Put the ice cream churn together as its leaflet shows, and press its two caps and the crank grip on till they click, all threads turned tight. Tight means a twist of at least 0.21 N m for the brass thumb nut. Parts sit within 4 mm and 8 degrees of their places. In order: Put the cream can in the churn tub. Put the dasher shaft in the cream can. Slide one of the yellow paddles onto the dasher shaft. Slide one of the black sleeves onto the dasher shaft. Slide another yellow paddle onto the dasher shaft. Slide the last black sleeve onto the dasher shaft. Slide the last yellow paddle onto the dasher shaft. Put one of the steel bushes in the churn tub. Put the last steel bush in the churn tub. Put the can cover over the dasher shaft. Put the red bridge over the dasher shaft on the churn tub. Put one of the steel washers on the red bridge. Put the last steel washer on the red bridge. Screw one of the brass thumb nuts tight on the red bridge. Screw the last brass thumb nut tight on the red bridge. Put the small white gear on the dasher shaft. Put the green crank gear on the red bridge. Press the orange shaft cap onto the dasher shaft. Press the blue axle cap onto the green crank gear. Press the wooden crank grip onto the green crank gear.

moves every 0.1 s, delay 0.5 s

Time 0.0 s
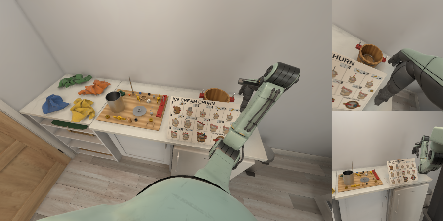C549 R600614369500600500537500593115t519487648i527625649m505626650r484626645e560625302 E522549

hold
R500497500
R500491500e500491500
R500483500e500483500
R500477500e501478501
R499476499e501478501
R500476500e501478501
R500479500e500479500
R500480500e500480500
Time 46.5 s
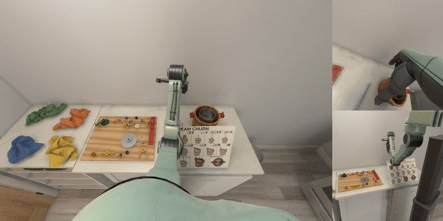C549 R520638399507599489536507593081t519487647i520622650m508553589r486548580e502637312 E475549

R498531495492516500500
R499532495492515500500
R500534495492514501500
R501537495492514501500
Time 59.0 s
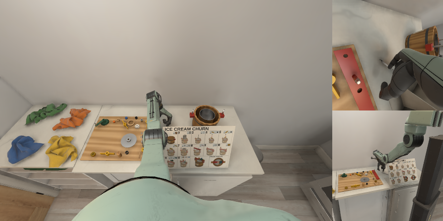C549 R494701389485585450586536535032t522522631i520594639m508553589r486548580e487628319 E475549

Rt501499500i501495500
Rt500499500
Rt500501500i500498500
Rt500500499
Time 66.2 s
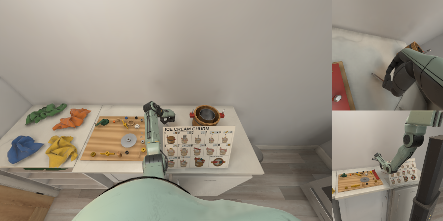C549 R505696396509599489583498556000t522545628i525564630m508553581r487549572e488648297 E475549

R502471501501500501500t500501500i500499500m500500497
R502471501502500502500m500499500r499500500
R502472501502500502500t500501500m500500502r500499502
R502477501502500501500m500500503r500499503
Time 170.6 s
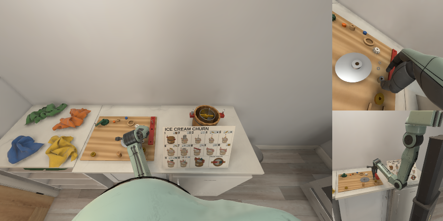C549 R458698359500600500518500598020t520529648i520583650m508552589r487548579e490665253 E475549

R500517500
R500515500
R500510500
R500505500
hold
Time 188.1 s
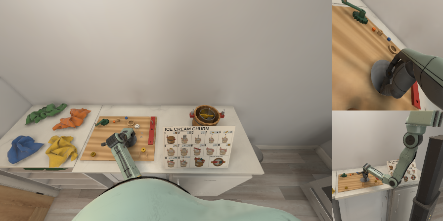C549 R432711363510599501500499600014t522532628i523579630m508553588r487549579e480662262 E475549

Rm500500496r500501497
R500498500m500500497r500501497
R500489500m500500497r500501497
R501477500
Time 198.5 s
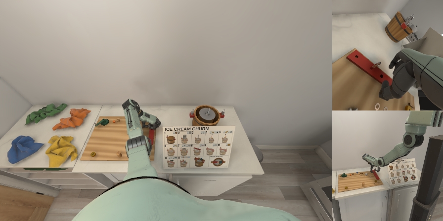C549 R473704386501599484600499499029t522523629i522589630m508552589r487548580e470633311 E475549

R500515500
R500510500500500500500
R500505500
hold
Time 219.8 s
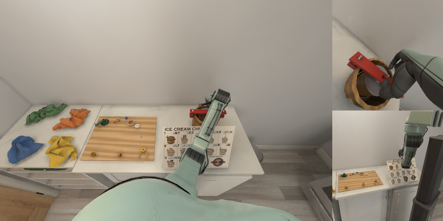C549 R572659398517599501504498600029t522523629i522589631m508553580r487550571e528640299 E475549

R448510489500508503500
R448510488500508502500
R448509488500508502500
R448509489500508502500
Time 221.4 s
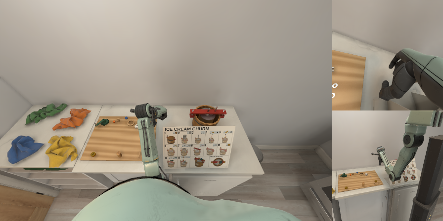C549 R482671377505600500552498585030t521522629i522590630m508552589r487548579e486658278 E475549

R477544495500503502500
R488544498500502501500
R495540499
R499530499
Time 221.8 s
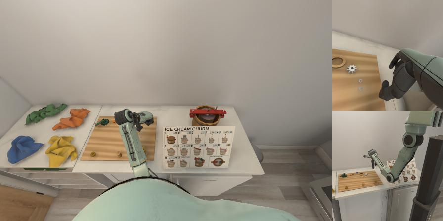C549 R461680373502600501562498579030t521522629i522590630m508552589r487548579e479658275 E475549

R500519499
R501508500
hold
R500500501
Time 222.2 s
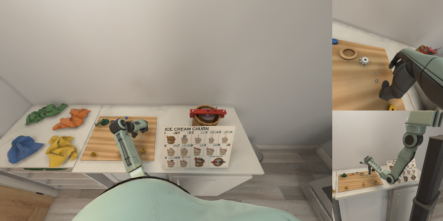C549 R454699371502600501565499576030t521522629i522590630m508552589r487548579e478659271 E475549

hold
R500500500
hold
hold
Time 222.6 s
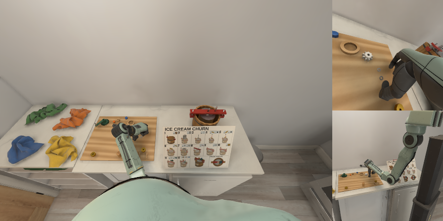C549 R454704371501600501565499576030t521522629i522590630m508552589r487548579e479660270 E475549

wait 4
R500500501
hold
hold
hold
R500507499t501503499i500497500
R500512499t501507499i500493500
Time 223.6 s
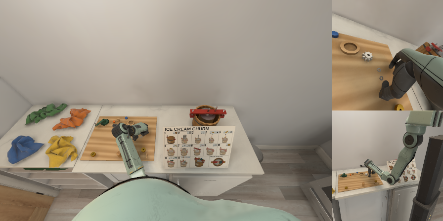C549 R454704371501600501565499576030t521522629i522590630m508552589r487548579e479660270 E475549

R501509500t501510500i501490501
Rt500504500i500496500
R500500500t500501500i501496500
R500501500t499500500i500498500
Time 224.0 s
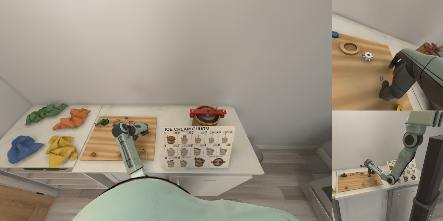C549 R454705371501600501565499576029t522523629i522589630m508552589r487548579e479660270 E475549

R500508500t500502500
R500515500t500499500
R500514500t501502499i501496499m500500499r500500499
R500510500t500501500i500499500m500500501r500500501
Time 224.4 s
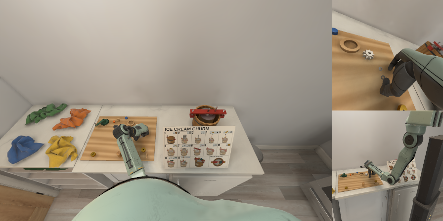C549 R455707371501600501565499576017t522530629i523581630m508552589r487548579e479660270 E475549

R500505500i500499500m500500501r500500501
Rt500501500i500502500
Rt500501500
Ri500501500
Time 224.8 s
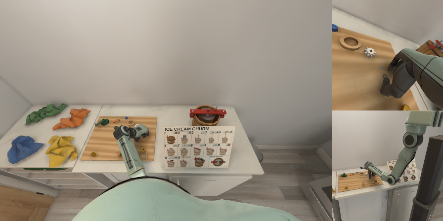C549 R455712371501600501565499576015t522531629i523578630m508552589r487548579e479660270 E475549

Rt500501500i500498500
R500501500t500505500i500496500
Ri500495500
Ri501496500
Ri501496500
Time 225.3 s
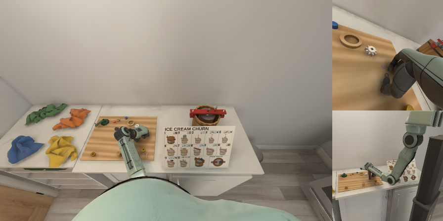C549 R455714371501600501565499576013t522533629i523578630m508552590r487548580e479660270 E475549

Rt500501500i501496500
Rt500502500i500496500
Rt500503500i500496501
Rt500504500i500496501
Rt499504500i500495500
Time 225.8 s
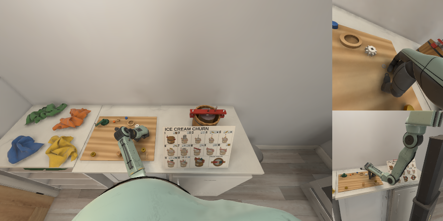C549 R455714371501600501565499576005t523538629i524573630m508552590r487548580e479660270 E475549

Rt500501499i500499499m500500499r500500499
R500502499t501503497i501497497m500500497r500500497
Rm500500496r500500496
Rt500505498i500495498m500500496r500500496
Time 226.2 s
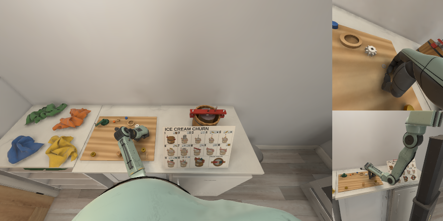C549 R454714371501600501565499576001t522540629i525569631m508552590r487548580e479660270 E475549

Rm500500496r500500497
R500498500i501496499m500500496r500500497
R500488500m500500496r500500497
R501475501m500500496r500501497
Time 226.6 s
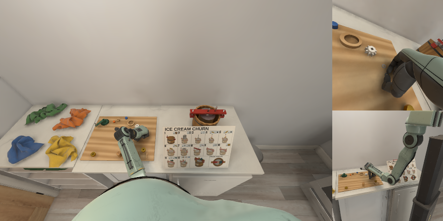C549 R455714371501600501565499576001t523540628i525568630m508552587r487548577e480660269 E475549

R508462503500499500500
R516455505500497500500m500501498r500501498
R528458508500495500500
R538465512500494500500m500501499r500501498
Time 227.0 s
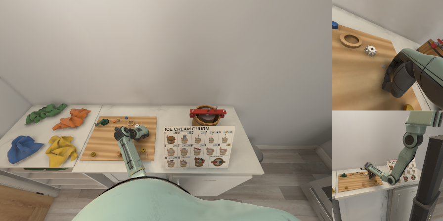C549 R455712371501600501565499576001t522541629i525568631m508552582r487549573e480660269 E475549

R545472514500493500500
R548477515500493500500
R549480515500493499500
R548480514500493499500
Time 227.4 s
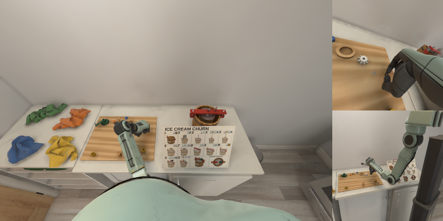C549 R462694373501600501561498579001t522541629i525569631m508553578r487550570e482660271 E475549

R548479514500493500500
R549479515501492500500
R549479515501492499500
R548479514500493499500
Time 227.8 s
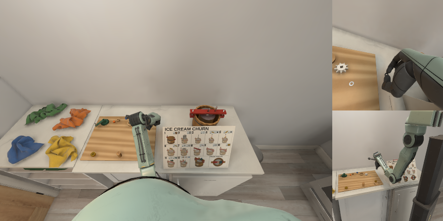C549 R482683380500600501552499585001t522541629i525569631m508554578r487551569e488660274 E475549

R548479514500493499500
R548480515500493500500
R549479515500493500500
R549479515501493500500
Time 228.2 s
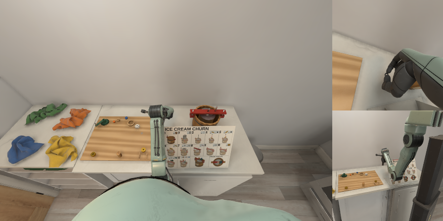C549 R503674386500600502541498591001t522541629i525569631m508554578r487551569e495658280 E475549

R549479514501493499500
R547480514500493499500
R541488512500494500500
R532497509501495500500
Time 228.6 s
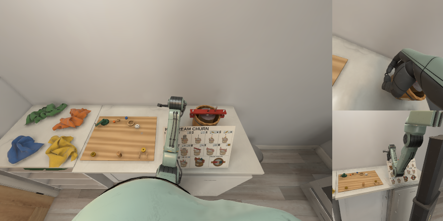C549 R525665393500600501531499595001t522541629i525569631m508554578r487551569e505652290 E475549

R517507505501497500500
R505512501
R499509499
hold
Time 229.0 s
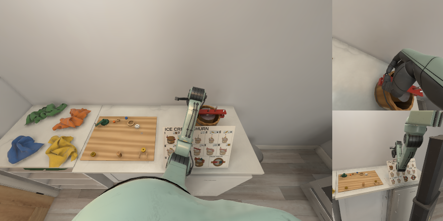C549 R545657399500600501520499598001t522541629i525569631m508554578r487551569e517645299 E475549

R499501500
hold
hold
hold
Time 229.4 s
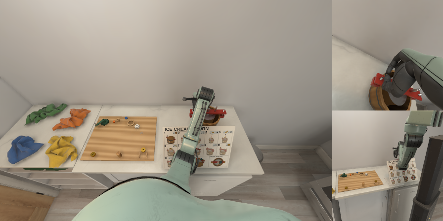C549 R550661400500600501518499598001t522541629i525569631m508554578r487551569e520644299 E475549

hold
Rt501504499i501495497
hold
R501505500
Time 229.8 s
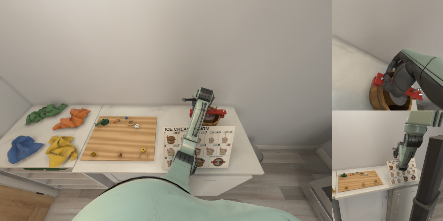C549 R549661400500600502518498598001t522541629i525569631m508554578r487551569e519644298 E475549

R501509499501500499500
R500509499
R499507500
R499506500
R500506500
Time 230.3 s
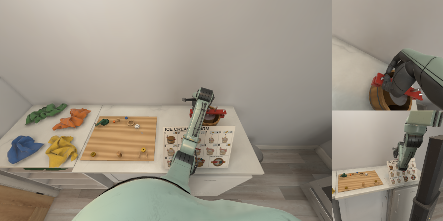C549 R550661400500600502518498598002t523540630i525568631m508554578r487551569e519645298 E475549

R500507500
R500508499
R500509499
R500509500t501505498
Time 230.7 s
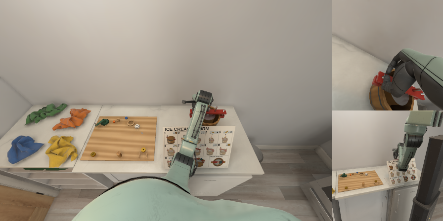C549 R550665400501600503518497598002t523540630i525568630m508554578r487551569e519646296 E475549

Ri500497499
hold
R500500500
hold
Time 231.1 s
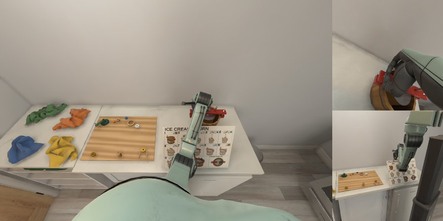C549 R550668400501600502518497598001t523541630i525567630m508554578r487551569e518647295 E475549

Rt500504498
R500499500t500501500i500499500
Rt500499500i500501500
R500499500
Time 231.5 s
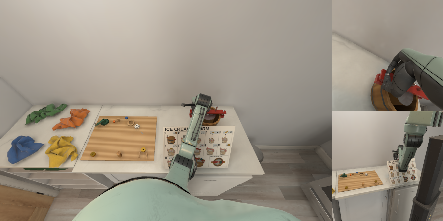C549 R550670400501600503518497598001t523541630i525567630m508554578r487551569e518647295 E475549

R499498500t500499500i500502500
R496489499t500497499i499505500m500499504r500499504
R490482498t500494499i499508500m500499507r500499506
R473491495t500493499i499509500m500500507r500499507
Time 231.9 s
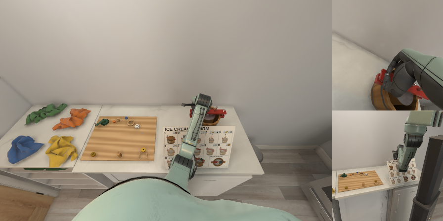C549 R550670400501600503518497598001t522540630i525567631m508554578r487551569e518647295 E475549

R455506491t500496500m500500506r500499506
R447514489t500499500m500500505r500499504
R446514489
R447514489r500500501
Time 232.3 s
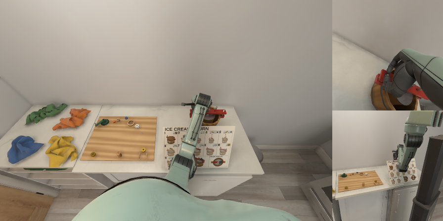C549 R549667400501600503518497598005t522538629i524572630m508553580r487550571e517647295 E475549

R448514489r500500501
R448514489
R447513489
R447514489499500501500
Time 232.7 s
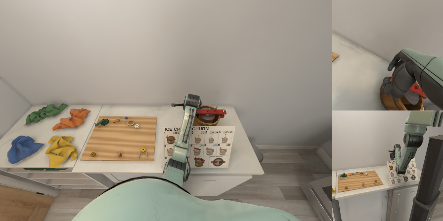C549 R530669396502600503518497598013t522533629i523579630m508552589r487548579e507653289 E475549

R448514489
R448514489
R448514489
R448513490
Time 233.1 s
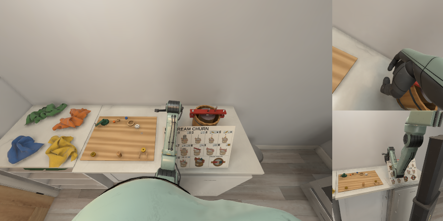C549 R506675391502600503518497598013t522534629i523579630m508553589r487548580e497657281 E475549

R448514489499499501500
R450520490
R456526491
R469533493
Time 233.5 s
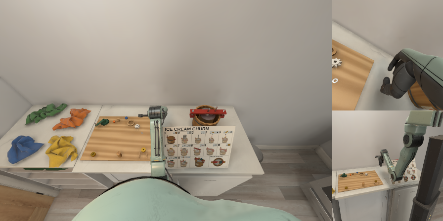C549 R483681386501600502518498598013t522534629i523579630m508553589r487548580e490659275 E475549

R483536496
R494530499
R499520500
R501510500
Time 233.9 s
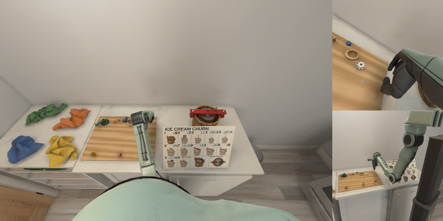C549 R461689382501600501518499598013t522534629i523579630m508553589r487548580e485660272 E475549

hold
hold
hold
hold
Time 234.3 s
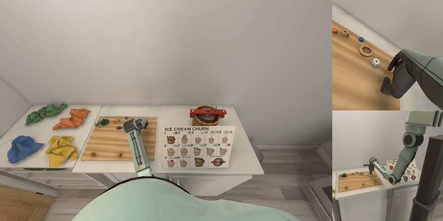C549 R454702380501600501517499598013t522533629i523579630m508553589r487548580e484661270 E475549

R500506500
R500513500
R500517500
R500517500
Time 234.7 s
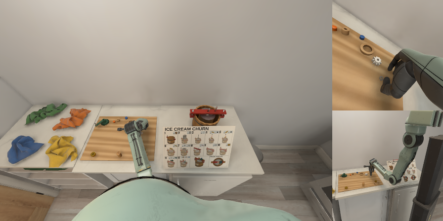C549 R454704380500600501517499598013t522533629i523579630m508553589r487548580e484661270 E475549

R500515500
R500510500
R500505500
hold
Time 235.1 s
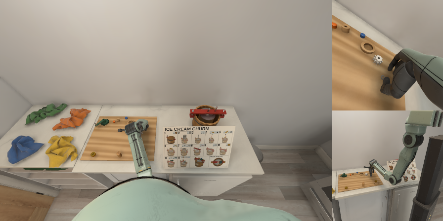C549 R454709380500600501517499598013t522533629i523579630m508553589r487548580e484661269 E475549

hold
hold
R500501500t500503500i500497500
Rt500505500i500495500
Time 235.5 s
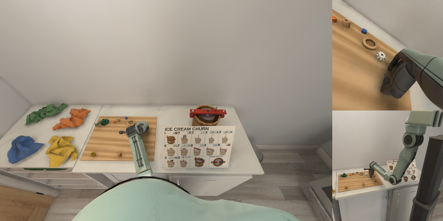C549 R454714380500600501517499598013t522533629i523579630m508553589r487548580e485661269 E475549

hold
Ri501495500
Ri501495500
Rt500501500i501495500
Rt500502500i500495500
Rt500503500i500496500
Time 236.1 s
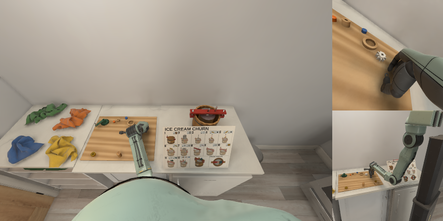C549 R454714380500600501517499598008t522537629i524576630m508553589r487548580e485661269 E475549

Rt499504500i500496500
Rt500501499i500499499
Rt501503498i501497498m500500497r500500497
Rm500500496r500500496
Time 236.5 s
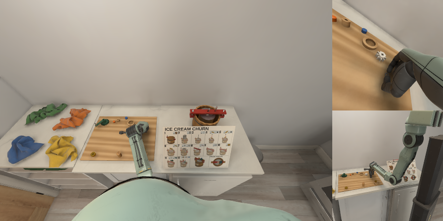C549 R454714380500600501517499598003t522539629i525570630m508553589r487548580e485661269 E475549

Rt501504498i501496498m500500496
Rm500500496r500500497
R500499500t500504498m500500496r500500497
R500488500m500500496r500500497
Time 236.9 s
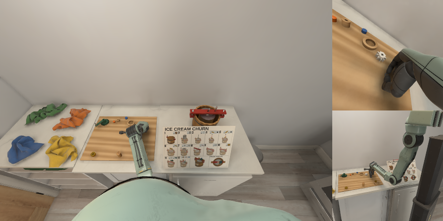C549 R454714380500600501517499598001t522540629i524568631m508553589r487548579e485661269 E475549

R500474500m500500496r500501497
R503460501
R508451501m500501498r500501498
R518450503
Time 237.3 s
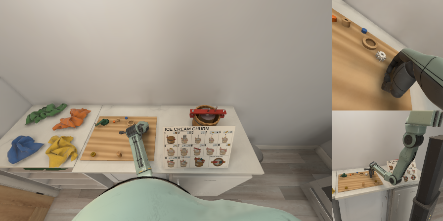C549 R454714380500600501517499598002t523540629i525568630m508553583r487548575e485661269 E475549

R529455504r500501498
R539463505
R546471506
R550478507
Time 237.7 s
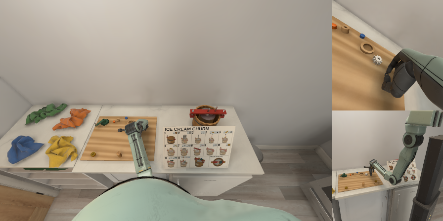C549 R455701380500600502517498598002t523540629i525568630m508553579r487549571e485661270 E475549

R552483507
R553486507
R554486507
R553486507
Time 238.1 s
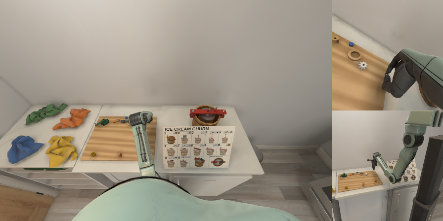C549 R469682382500600502517498598002t523540629i525568630m508554578r487550569e488660274 E475549

R553486507
R553486507
R553485506
R552485506
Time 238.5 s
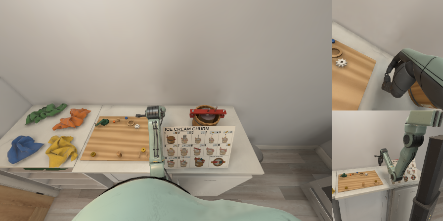C549 R492675385500600501517499599002t523540629i525568630m508554578r487550569e495658278 E475549

R553486507
R553486507
R553486507
R552486507
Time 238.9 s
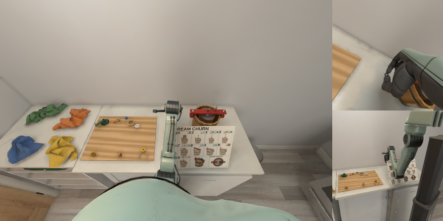C549 R515669388500600501517499599002t523540629i525568630m508554578r487550569e504655285 E475549

R553485506
R553485506
R553485506
R553485507
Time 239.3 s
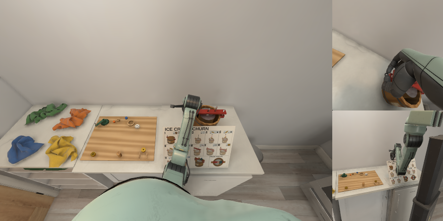C549 R539663391500600501517499599002t523540629i525568630m508554578r487550569e515650292 E475549

R552486507
R552486507
R552486506
R552491506
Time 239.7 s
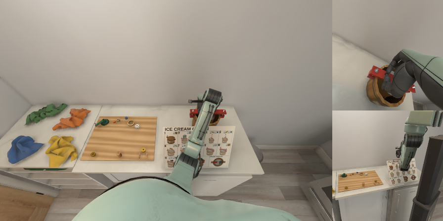C549 R562656394500600501517499599002t523540629i525568630m508554578r487550569e528641298 E475549

R550500506
R536516505
R519530503
R506530501
